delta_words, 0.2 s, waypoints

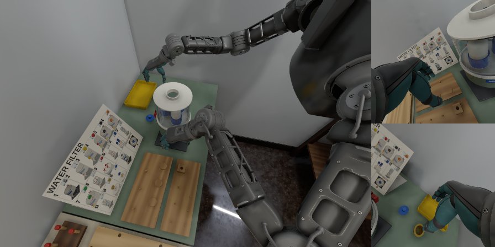R -139 609 699, 0 100 -1, -100 0 7, 73, tips 15 3 125, 21 91 126, 4 91 126, -12 92 122. L -14 605 319, 0 100 0, 99 0 -10, 60, tips 15 -9 125, 21 -84 125, 4 -84 125, -12 -85 122. Base. Camera 1638, 3 82 57, 100 -3 0

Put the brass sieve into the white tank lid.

R right 3 down 47 away 26 cw 7 open 1t500500500i500500500m500500500r500500500 L right 0 close 1t500501500i500500500m500499500r500500500 B500500500
